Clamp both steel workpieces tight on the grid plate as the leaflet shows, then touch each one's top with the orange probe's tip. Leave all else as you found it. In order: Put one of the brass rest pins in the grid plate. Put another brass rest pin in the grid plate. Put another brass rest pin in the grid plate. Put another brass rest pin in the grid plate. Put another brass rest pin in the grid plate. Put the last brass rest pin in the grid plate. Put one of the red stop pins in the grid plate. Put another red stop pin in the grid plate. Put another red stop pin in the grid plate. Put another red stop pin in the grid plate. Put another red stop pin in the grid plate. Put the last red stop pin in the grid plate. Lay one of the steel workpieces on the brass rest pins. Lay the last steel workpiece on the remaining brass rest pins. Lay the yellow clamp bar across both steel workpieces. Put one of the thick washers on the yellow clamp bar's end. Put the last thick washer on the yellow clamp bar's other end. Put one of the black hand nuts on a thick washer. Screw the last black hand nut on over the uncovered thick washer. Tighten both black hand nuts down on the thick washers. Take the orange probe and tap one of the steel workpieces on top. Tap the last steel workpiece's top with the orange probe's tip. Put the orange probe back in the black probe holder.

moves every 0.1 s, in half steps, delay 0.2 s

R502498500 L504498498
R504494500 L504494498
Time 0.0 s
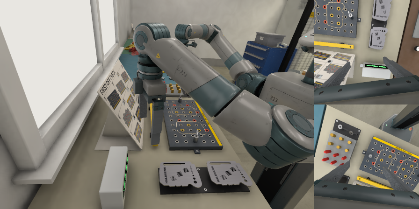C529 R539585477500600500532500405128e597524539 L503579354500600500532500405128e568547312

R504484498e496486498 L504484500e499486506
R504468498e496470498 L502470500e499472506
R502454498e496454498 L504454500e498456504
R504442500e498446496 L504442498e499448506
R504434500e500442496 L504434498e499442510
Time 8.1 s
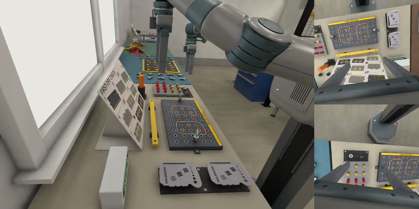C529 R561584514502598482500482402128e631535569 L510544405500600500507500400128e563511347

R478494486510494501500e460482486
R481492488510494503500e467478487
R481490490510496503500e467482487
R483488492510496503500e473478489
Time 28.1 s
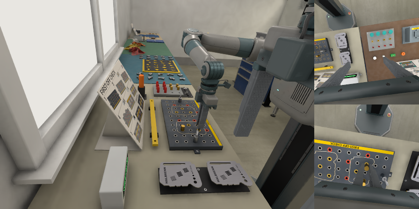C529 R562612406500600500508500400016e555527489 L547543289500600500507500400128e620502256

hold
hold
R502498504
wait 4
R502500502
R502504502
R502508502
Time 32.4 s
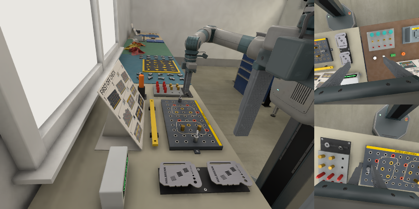C529 R554599485500600499507499400034e603526557 L547543290500600500507500400128e620502256

R490500630
R491514626
R490534618
R493558591
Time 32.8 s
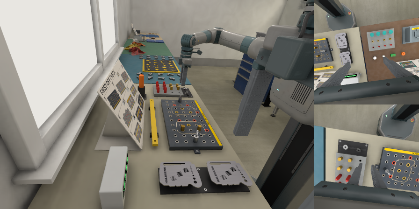C529 R551599508500600499507499400034e618529564 L547543290500600500507500400128e620502256

R496574557
R499576524
R501564506
R502542500
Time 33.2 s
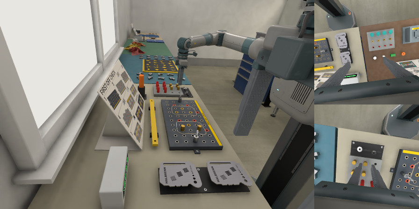C529 R550610523501600500507499400034e622533566 L547543290500600500507500400128e620502256

R502520500
hold
hold
hold
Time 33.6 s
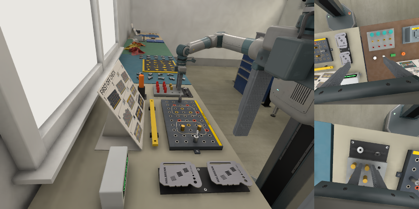C529 R550617523500600500507500400034e622535566 L547543290500600500507500400128e620502256

R502498498
hold
hold
R502498498
R502498496500500500465
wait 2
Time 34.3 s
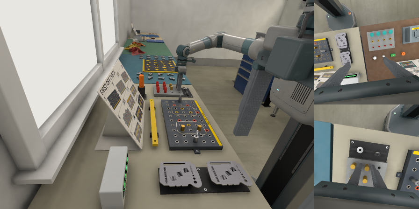C529 R550617523500600500507500400032e622535566 L547543290500600500507500400128e620502256

R502498500
R502488500
R502468500
R502442498
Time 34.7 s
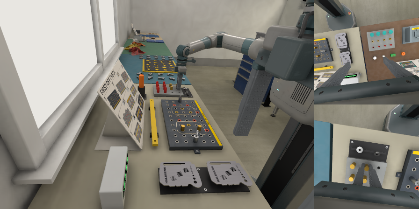C529 R550617523500600500507500400016e622535566 L547543290500600500507500400128e620502256

R504418496e500476498
R503404476
R503402447
R503420413
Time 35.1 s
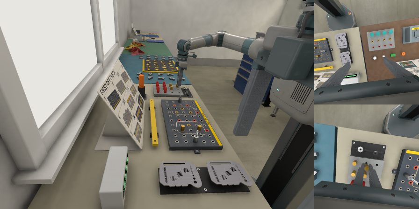C529 R550605522500600500507500400016e623531566 L547543290500600500507500400128e620502256

R502450387
R503476371
R504492365e413476455
R504498365e410472447
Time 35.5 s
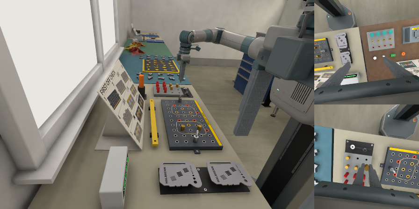C529 R550594504500600501507501400016e612527562 L547543290500600500507500400128e620502256

R504498365
R504498363
R504498363
R504500365e405482416
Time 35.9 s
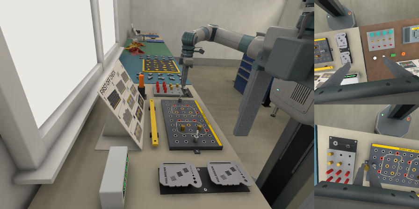C529 R550594480500600501507501400016e596522551 L547543290500600500507500400128e620502256

R504498365e408480409
R504498365e411482403
R504498365e414486394
R504498365e420488390
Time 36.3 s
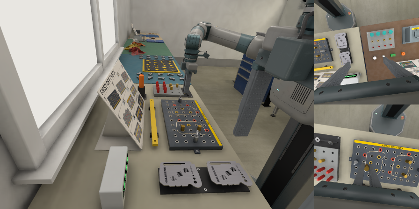C529 R551594455500600501507501400016e579519535 L547543289500600500507500400128e620502256

R504498365e425490383
R504508367e431502381
R505526373e440510384
R503552397
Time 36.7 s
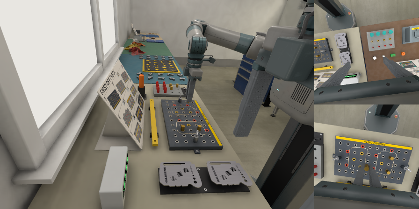C529 R551595431500600501507501400016e565517514 L547543289500600500507500400128e620502256

R503576429
R502582464
R503568488
R502544500
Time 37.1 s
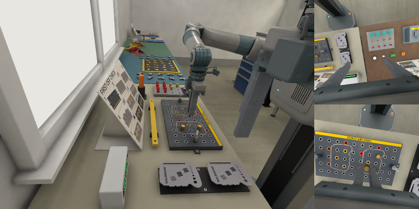C529 R552606416501600501507501400016e558523499 L547544289500600500507500400128e620502256

hold
hold
R502500502
hold
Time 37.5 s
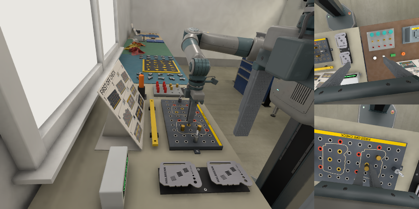C529 R552612416500600500507500400016e557527498 L547543289500600500507500400128e621502256

hold
R500502502
R500504502
R502508502
R502510502
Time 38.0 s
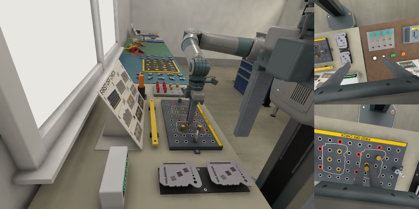C529 R551613415500600500507500400016e557528498 L547543289500600500507500400128e621502256

R502514502
R502516502
R502516502
R500512502
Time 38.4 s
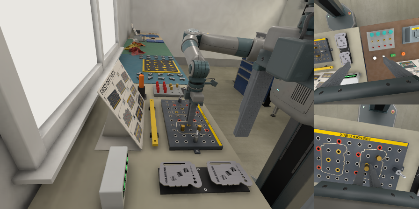C529 R552615415500600500507500400016e557529498 L547543289500600500507500400128e620502256

R502508502
hold
R502502502
hold
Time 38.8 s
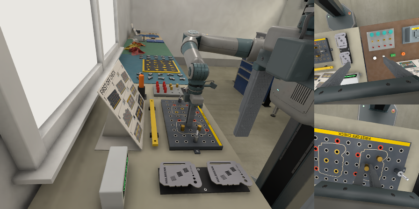C529 R551617415500600500507500400016e557530498 L547543289500600500507500400128e620502256

hold
R502502502500500500518
hold
hold
hold
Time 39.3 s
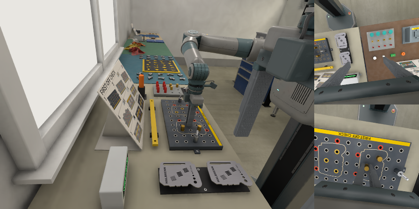C529 R551617415500600500507500400034e557531498 L547543289500600500507500400128e620502256

R502488502
R502470502
R501442508
R500414518e512442523
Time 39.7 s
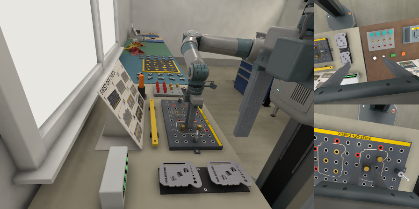C529 R551617415500600500507500400034e557530498 L547543289500600500507500400128e620502256

R497410545
R492428579
R489456610
R485478628
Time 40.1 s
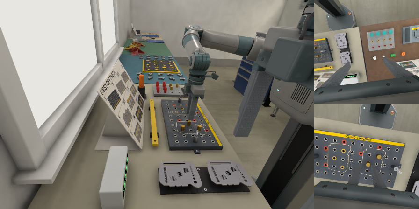C529 R551603420500600500507500400034e561520505 L547543289500600500507500400128e620502256

R486492634
R486498632e565508604
R488500632e571508601
R486498632e574508595
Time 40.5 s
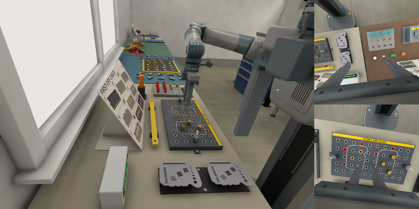C529 R548599442500600500507500400034e571521526 L547543290500600500507500400128e620502256

R486498632e575510587
R486498634e577514580
R486500632e576512572
R486500632
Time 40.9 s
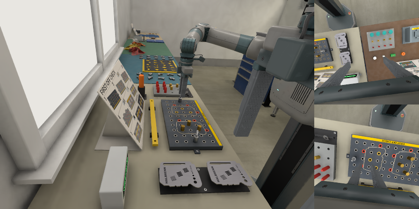C529 R545599465500600500507500400034e585523543 L547543289500600500507500400128e620502256

R486498632
R486498632
R486498632
R486500632
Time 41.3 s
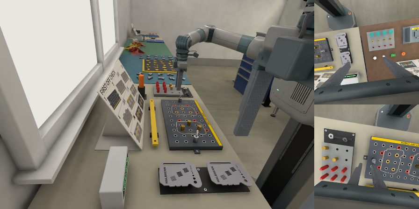C529 R542599489500600500507500400034e599526554 L547543290500600500507500400128e620502256

R487512628e552514531
R488534620e543512524
R490556594
R494574559
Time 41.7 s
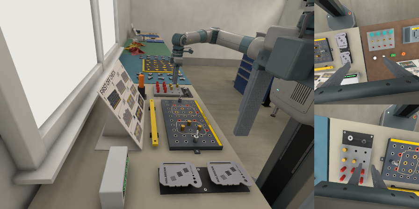C529 R539600512500600499507499400034e610528561 L547543290500600500507500400128e620502256

R497574526
R501566508
R502544500
hold
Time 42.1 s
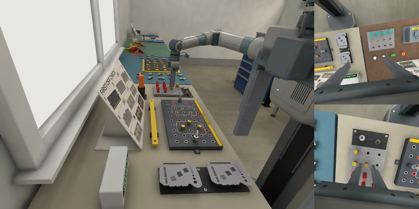C529 R538613522501600500507500400034e612532562 L547543290500600500507500400128e620502256

R502506498
hold
hold
hold
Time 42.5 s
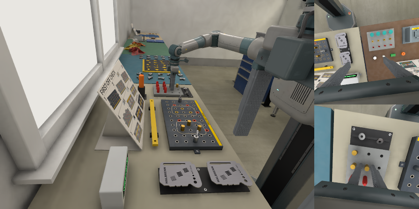C529 R537618522500600500507500400034e611533562 L547543290500600500507500400128e620502256

hold
R502496498
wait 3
R502498500500500500465
hold
hold
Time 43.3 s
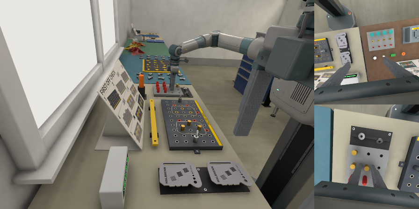C529 R537617522500600500507500400032e611533562 L547543290500600500507500400128e620502256

hold
R502496500
R502480500
R502460498
R502432496
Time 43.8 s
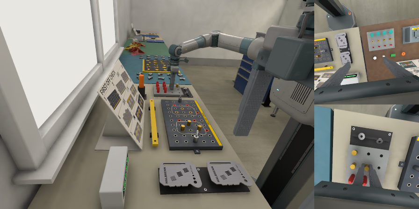C529 R537617522500600500507500400016e611533562 L547543290500600500507500400128e620502256

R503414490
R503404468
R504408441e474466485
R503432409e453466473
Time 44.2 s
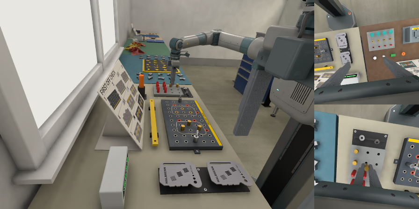C529 R538603520500600500507500400016e612530562 L547543290500600500507500400128e620502256

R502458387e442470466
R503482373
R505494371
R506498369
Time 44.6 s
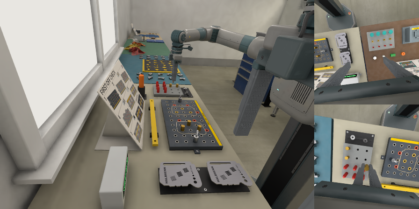C529 R538594502500600501507501400016e603524556 L547543290500600500507500400128e620502256

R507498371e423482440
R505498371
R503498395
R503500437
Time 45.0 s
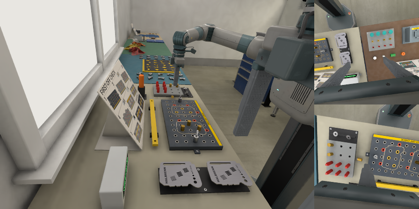C529 R538594479500600501507501400000e590521546 L547543290500600500507500400128e620502256

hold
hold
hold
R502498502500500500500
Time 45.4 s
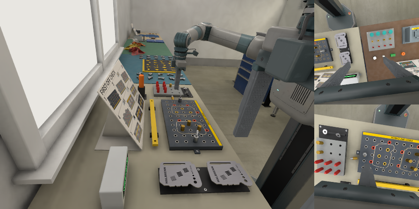C529 R539594471500600501507501400000e585521542 L547543289500600500507500400128e620502256

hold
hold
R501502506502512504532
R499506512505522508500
